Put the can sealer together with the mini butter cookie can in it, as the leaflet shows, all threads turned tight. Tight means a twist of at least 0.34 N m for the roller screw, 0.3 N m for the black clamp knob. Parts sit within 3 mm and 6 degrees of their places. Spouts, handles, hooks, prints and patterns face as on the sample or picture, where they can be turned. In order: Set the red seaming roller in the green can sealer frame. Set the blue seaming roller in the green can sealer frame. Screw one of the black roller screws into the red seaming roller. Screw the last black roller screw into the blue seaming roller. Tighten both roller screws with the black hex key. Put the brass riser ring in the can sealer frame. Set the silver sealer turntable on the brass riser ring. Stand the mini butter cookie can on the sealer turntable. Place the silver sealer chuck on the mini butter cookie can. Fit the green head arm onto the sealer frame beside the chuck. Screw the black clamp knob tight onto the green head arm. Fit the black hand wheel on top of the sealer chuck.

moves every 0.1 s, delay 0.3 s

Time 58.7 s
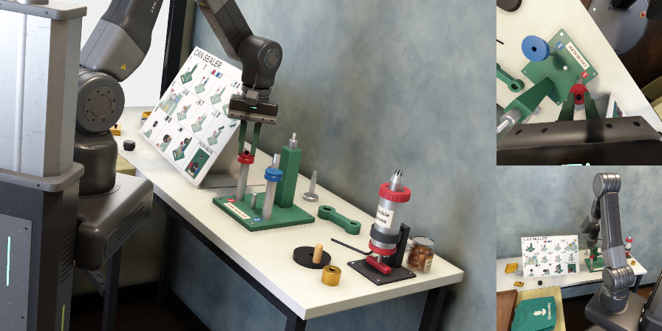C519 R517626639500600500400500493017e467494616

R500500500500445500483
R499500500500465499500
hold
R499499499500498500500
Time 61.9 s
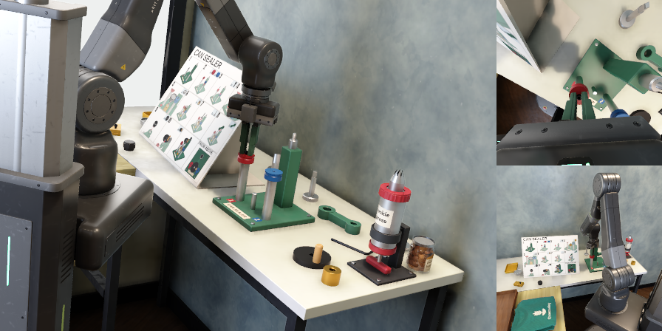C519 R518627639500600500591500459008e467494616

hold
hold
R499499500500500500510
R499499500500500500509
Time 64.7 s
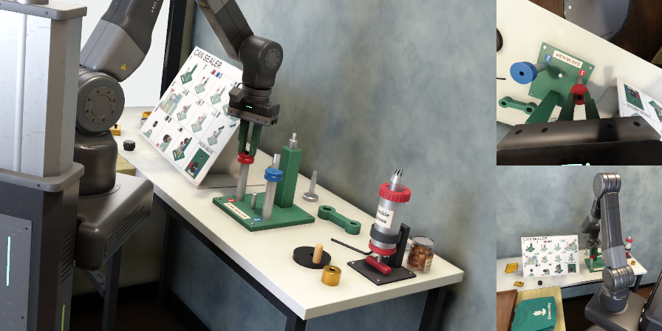C519 R518626639499600500407499537017e467494616

R499499499500441500500
R499499499500440500500
R499499500500444500482
R499500500500466500500
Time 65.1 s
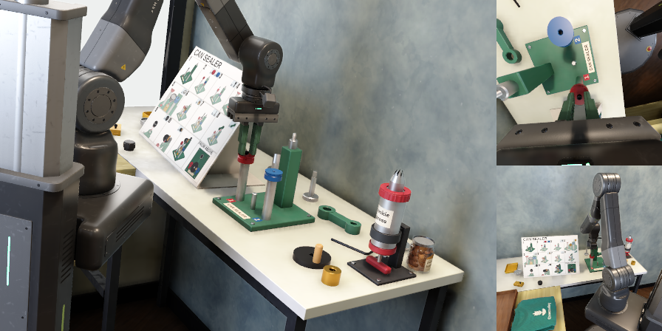C519 R518627639500600500413500450017e467494616

R499500500500488499500
hold
hold
hold
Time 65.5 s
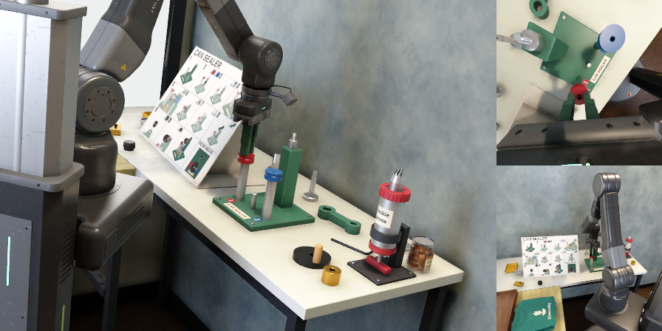C519 R518627639499600500460500408010e467494616

R499499500501504500500
R499499500501525500500
R499499500500547500500
R499499500500557500500
R499499500500559500500
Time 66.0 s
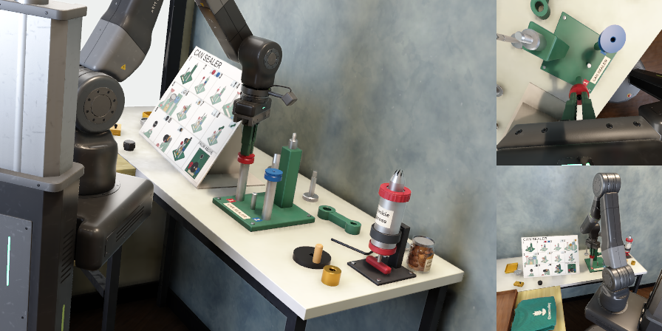C519 R518627639500600500459500409009e467494616

R499499499500560500500
R499499499500560500500
R499499499500560500500
R499499499500559500500
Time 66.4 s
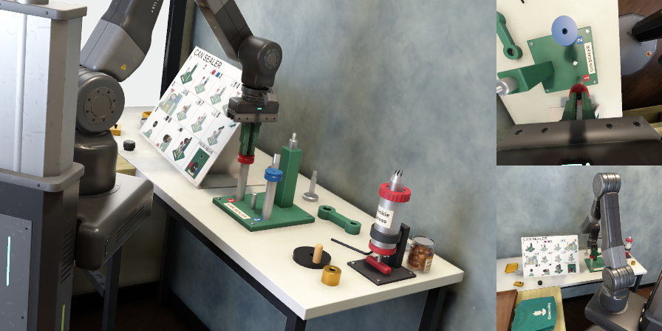C519 R518627639500600500406500465009e467494616

R499499500500559500500
R499499500500560500500
R499499500500560500500
R499499500500559500500
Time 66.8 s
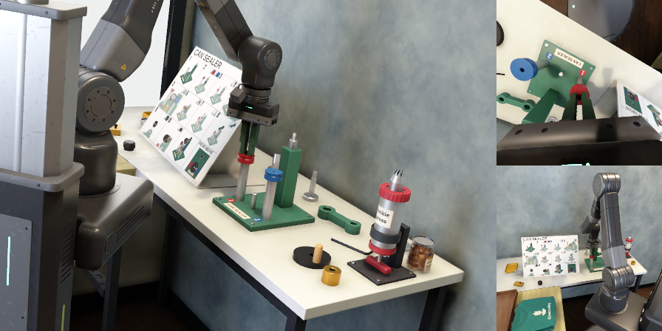C519 R518627639500600500414500551009e467494616

R499499500500559500500
R499499500500559500500
R499499500500560500500
R499499500500560500500
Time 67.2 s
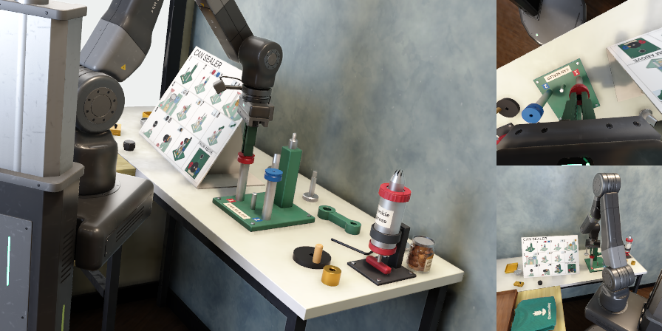C519 R518627639500600500487500599009e467494616

R499499500500559500500
R499499500500559500500
R499499500500560500500
R499499500500560500500
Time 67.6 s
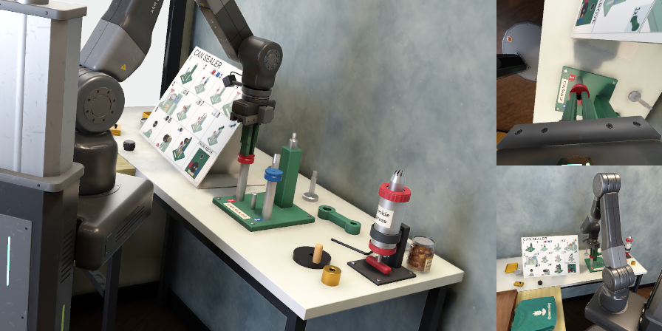C519 R518627639500600500569500572009e467494616

R499499500500559500500
R499499500500555500500
R499499500500535500500
hold
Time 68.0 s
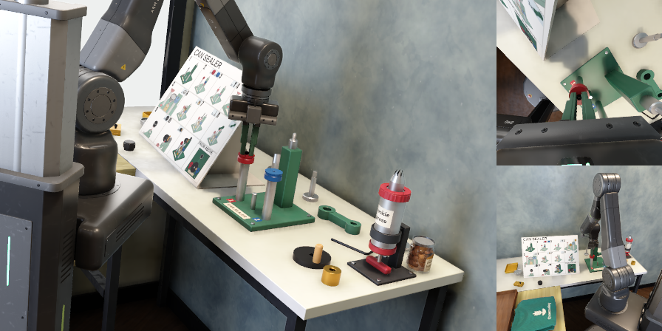C519 R518627639500600500600500491009e467494616

R499499500500502500500
hold
hold
R499499500500500500510
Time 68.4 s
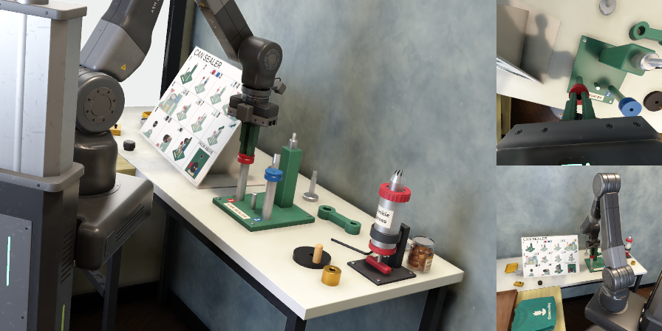C519 R518627639500600500581500442009e467494616

R499499500500500500508
hold
hold
R499499500500495500500
R499499499500475500500
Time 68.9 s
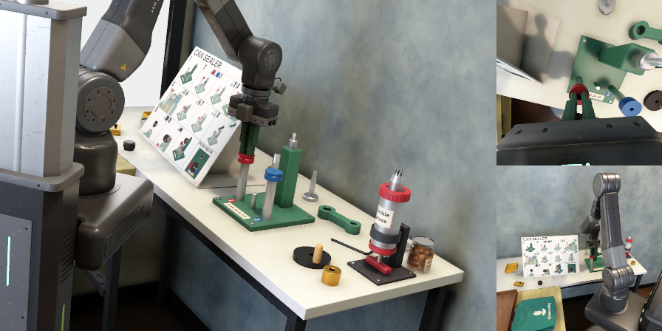C519 R518627639500600500581500441009e467494616

R499500499500453500500
R499500499501443500500
R499500500501441500500
R499499500500441500500
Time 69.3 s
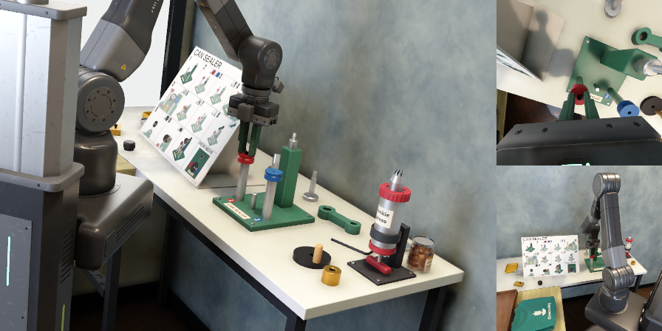C519 R518627639500600500589500455017e467494616

R499499500500441500500
R499499500500441500500
R499500499500441500500
R499500499500441500500
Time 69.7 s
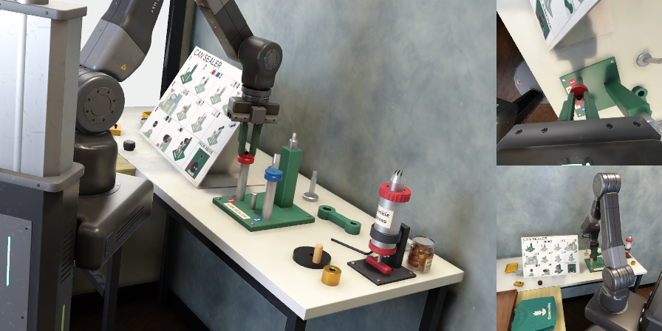C519 R518627639500600500592500540017e467494616

R499499500500441500500
R499499500500441500500
R499499500500441500500
R499500499500441500500
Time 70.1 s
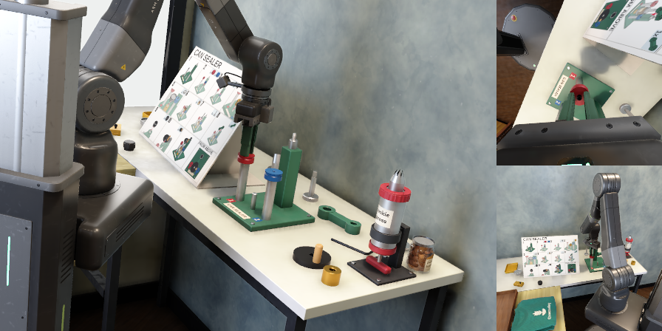C519 R518627639500600500527500596017e467494616

R499500499501441500500
R499499500501441500500
R499499500500441500500
R499499500500441499500
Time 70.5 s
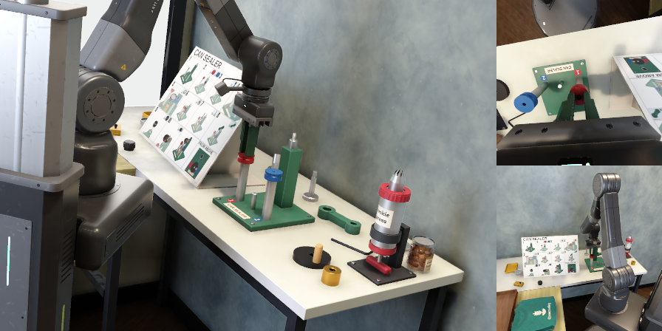C519 R517627639500600500442500582017e467494616

R499500500500441499500
R499499499500441500500
R499499499500441500500
R500499500500441500500
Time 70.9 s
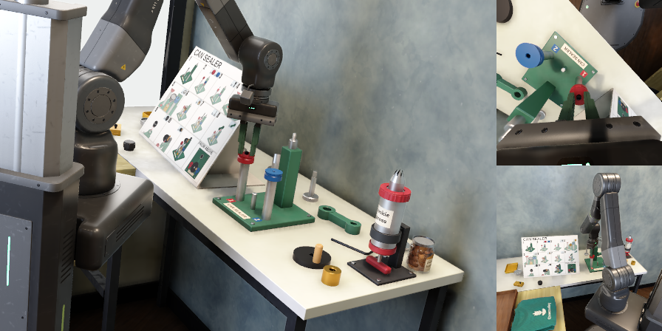C519 R517627639500600500400500506017e467494616

R499500500500445500483
R499500500500466500500
R499500499500488500500
hold
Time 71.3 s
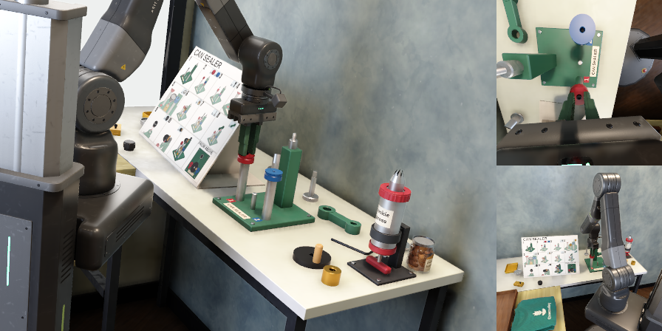C519 R518627639500600500432500426017e467494616

hold
R499499500
R499499500500504500500
R499499500500524499500
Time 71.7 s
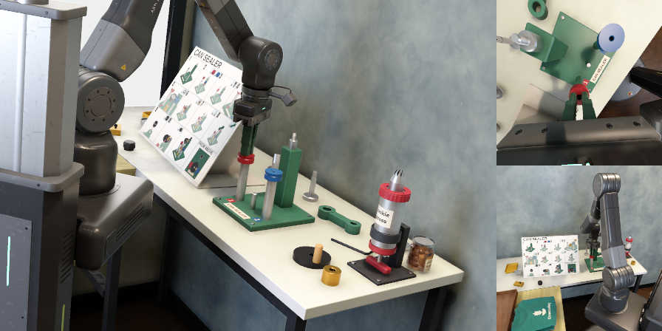C519 R518627639499600500458500409009e468494616

R499499500500547499500
R499499500500557500500
R499499500500559500500
R499499499500559500500
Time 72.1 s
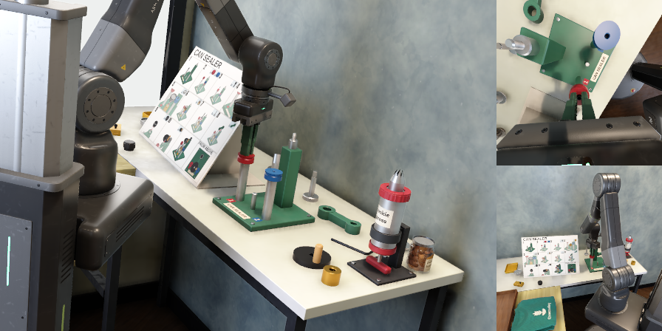C519 R518627639500600500444500417008e467494616

R499499499500559500500
R499499499500559500500
R499499499500559500500
R499499500500559500500
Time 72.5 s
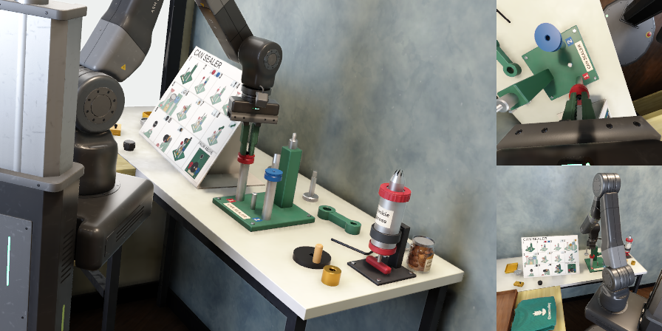C519 R518627639500600500401500489008e467494616

R499499500500559500500
R499499500500559500500
R499499500500560500500
R499499500500560500500
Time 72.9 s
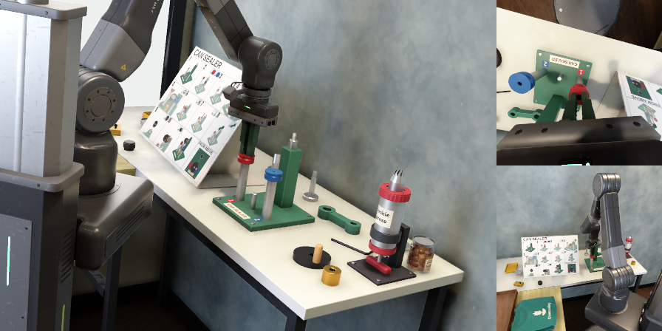C519 R518627639500600500429500571008e467494616

R499499500500559500500
R499499500500559500500
R499499500500559500500
R499499500500559500500
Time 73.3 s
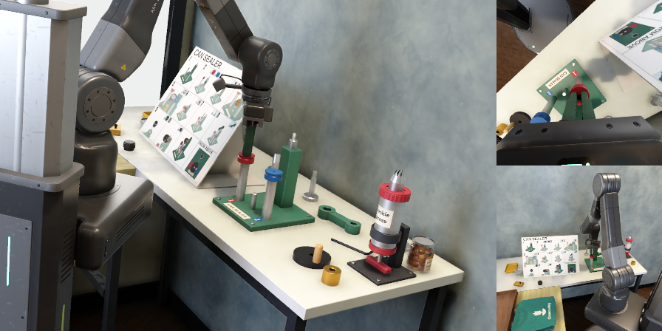C519 R518627639500600500511500599008e467494616

R499499500500559500500
R499499500500559500500
R499499500500560500500
R499500500500560500500
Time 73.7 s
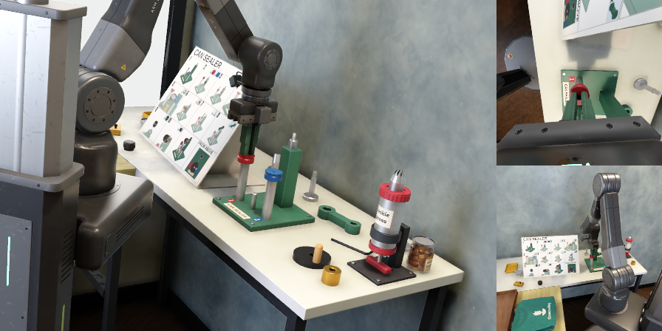C519 R518627639500600500584500555008e467494616

R499500500500555500500
R499500499500535500500
R498500499500513500500
hold
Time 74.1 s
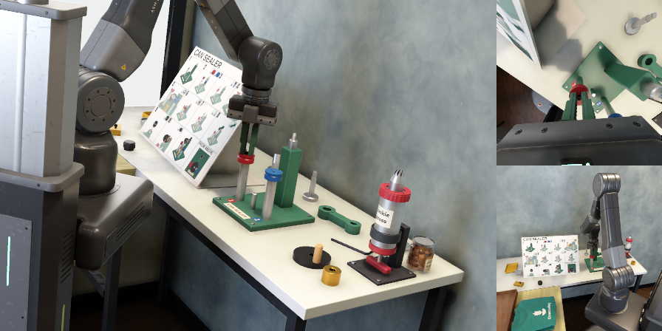C519 R518627639500600500595500469009e467494616

hold
R498500499500500500513
hold
hold
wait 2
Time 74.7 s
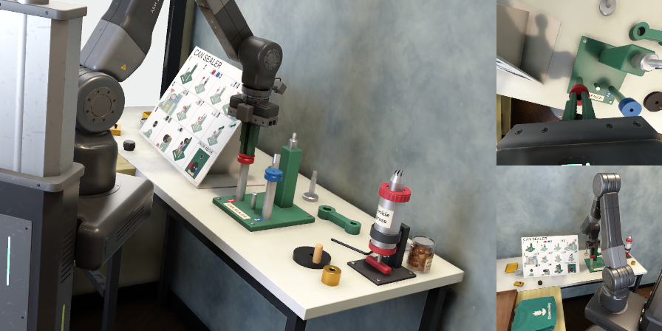C519 R518627639500600500581500442009e467494616

hold
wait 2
R499493500
R498485500500499500504
R496477504500494500500
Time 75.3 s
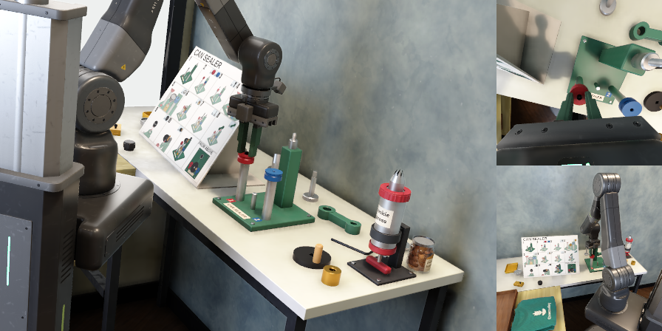C519 R518627639500600500581500442022e467494616

R491474509500485500500
R482477519500470500500
R473483528500456500500
R469491534500449500500
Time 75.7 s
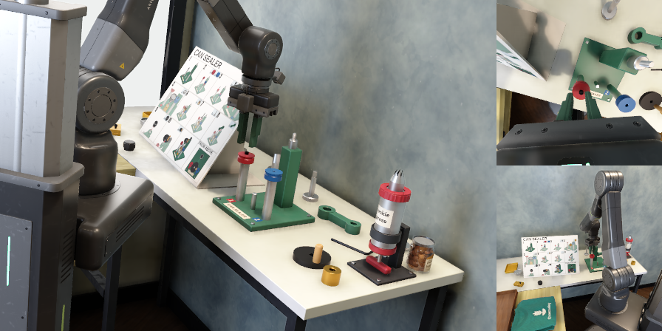C519 R516620641500600500585500447022e464492613

R469499535500447500500
R468507535500446501500
R468511536500446501500
R468511536500446500500
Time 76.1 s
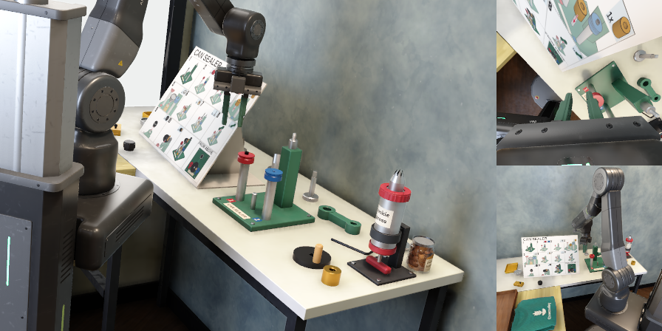C519 R505614653500600500599500511026e455489612

R467511536500446500500
R467511535501447501500
R468512535501447501500
R469511535500446501500
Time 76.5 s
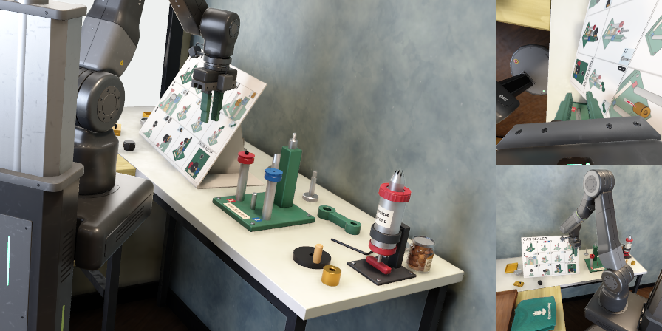C519 R491618669500600499560501580026e451491621

R468511535500446500500
R468511535501447501500
R468511535500447501500
R468511535500446500500
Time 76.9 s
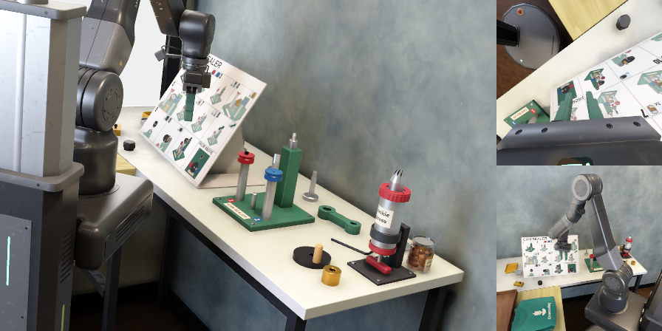C519 R477623685500600499482501598026e446495631

R467511535501446500500
R468511535501446501500
R468511535500446501500
R468511535500446501500
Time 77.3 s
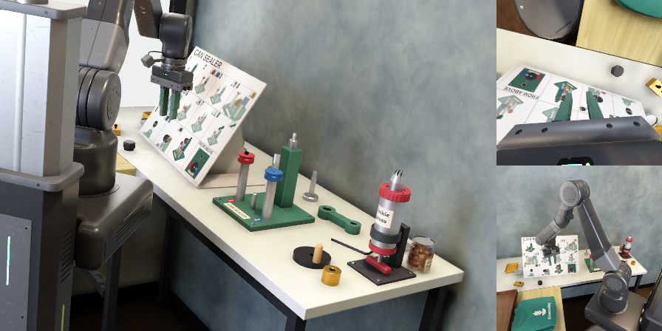C519 R463629700501600499416501555026e440500642

R468511534500447501500
R469511535501447500500
R469511535501446500500
R468511535500446501500
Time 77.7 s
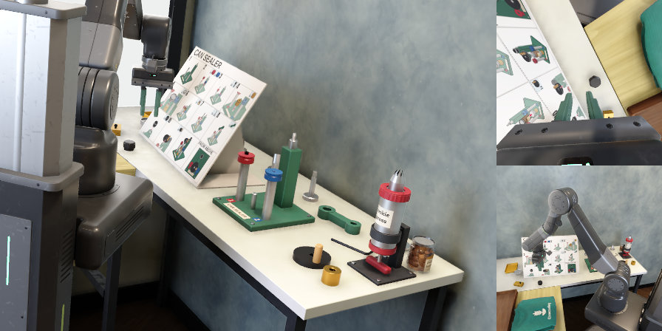C519 R449634716500600499403500477026e433507653

R469510534500447501500
R471510532501450500500
R473509529501454500500
R480506521500466501500
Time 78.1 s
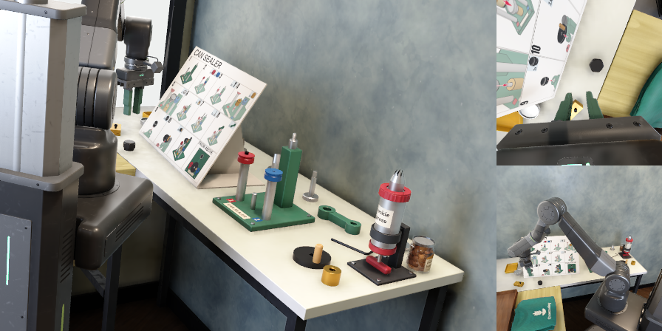C519 R435639732500600499450499413026e426517663

R488503513500479501500
R496501505501490500500
hold
hold
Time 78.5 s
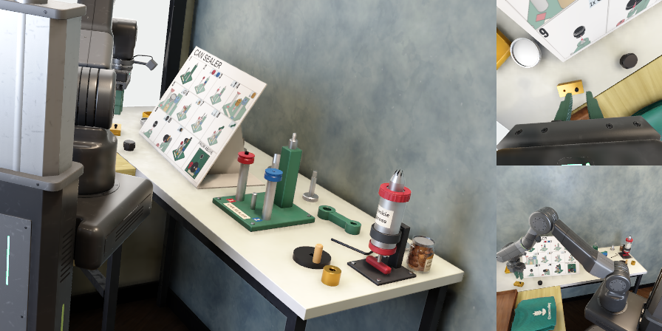C519 R424643743500600499507499400026e419526670

hold
hold
hold
R501499499
R502499498
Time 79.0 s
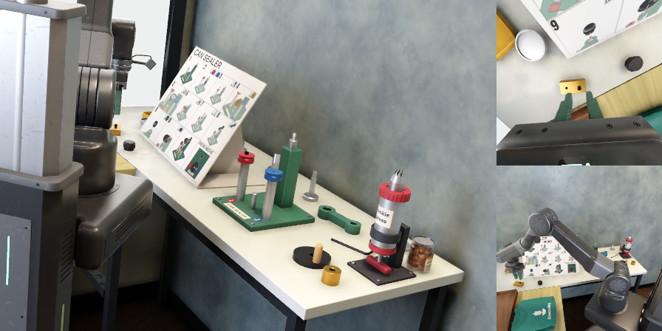C519 R424643744500600500513500401026e418527671

hold
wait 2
R501505499
R501512500
R500517500
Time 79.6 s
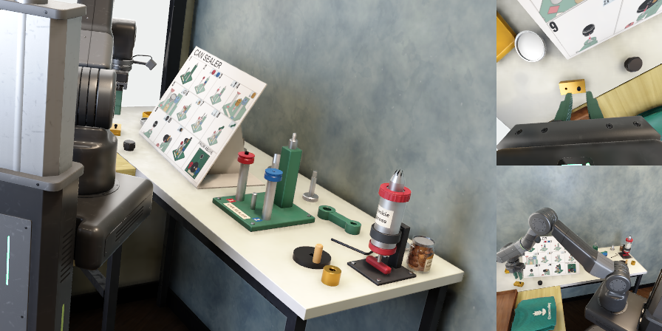C519 R424643744500600500512500401026e419527671

R500517499
R500515498
R501511499
R500506500
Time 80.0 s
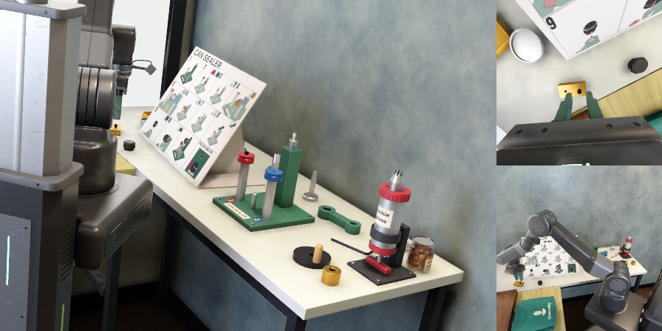C519 R424648744500600500512500401026e419530673

hold
hold
hold
R501499498500500501474
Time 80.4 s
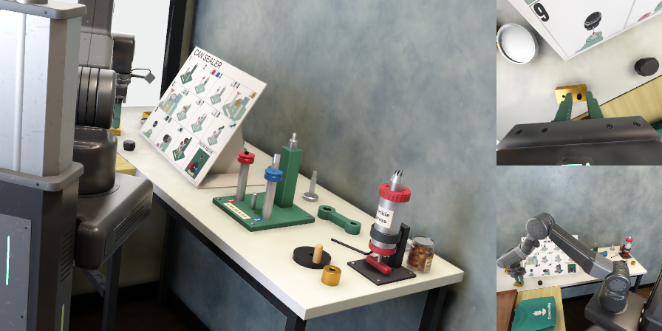C519 R424653744500600500512500401026e418533675

hold
R501499499
hold
hold
hold
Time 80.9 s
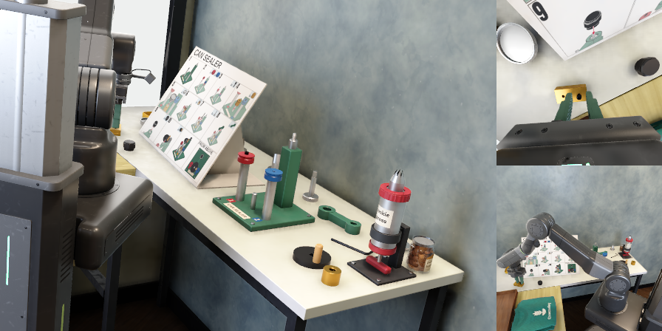C519 R424653744499600500512500401016e418533675

R500496499
R500491499
R501485498
R502480497
R507479491500501500500
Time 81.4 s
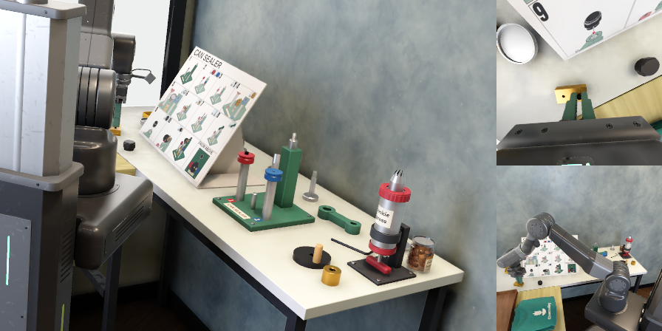C519 R424653744499600500512500401008e418533674

R516483480500503500500
R524486469500505500500
R529488460500506500500
R532489456500507500500
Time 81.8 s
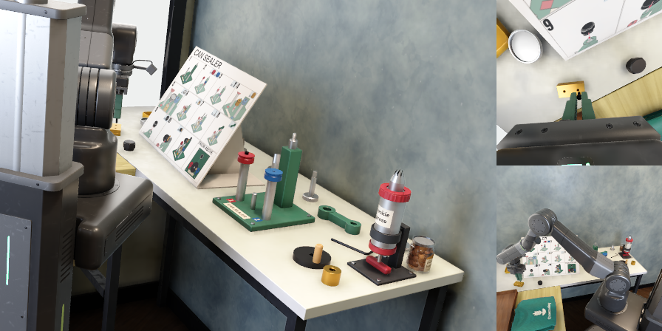C519 R425645742500600500512500401008e419527671

R533489455499507500500
R533489455499507499500
R533489456500506499500
R532489456500506500500
